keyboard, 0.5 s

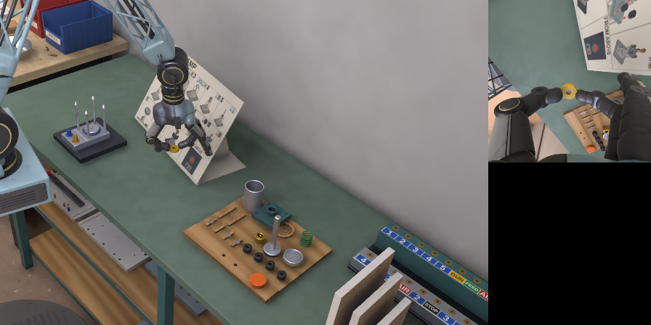R -100 1024 1362, 3 100 7, 96 -5 28, 21, tips 0 -24 158, 30 95 177, 0 20 160, -30 95 176. Camera 1187, 6 61 79, 100 -10 0

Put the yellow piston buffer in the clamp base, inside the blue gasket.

> a94 r16 w71 q9 x15
